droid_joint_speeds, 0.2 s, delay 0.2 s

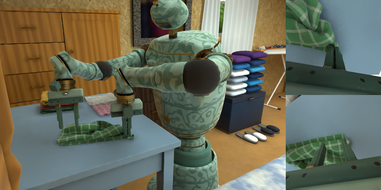R joints 93 -8 -55 50 101 -116 16, 634 75 891, 7 26 -96, 95 -30 -1, 41. L joints 113 40 -101 121 121 -98 4, 446 143 841, 0 1 -100, -96 29 0, 3. Torso joints 191. Base. Camera 749 785 1204, -48 -83 -30, -86 50 -1

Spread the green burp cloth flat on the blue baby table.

[-0.07, -0.08, -0.04, -0.18, -0.16, 0.18, -0.12, 0.63, 0.00, 0.00, 0.00, 0.00, 0.00, 0.00, 0.00, 0.96, 0.000, 0.000, 0.000, 0.00]
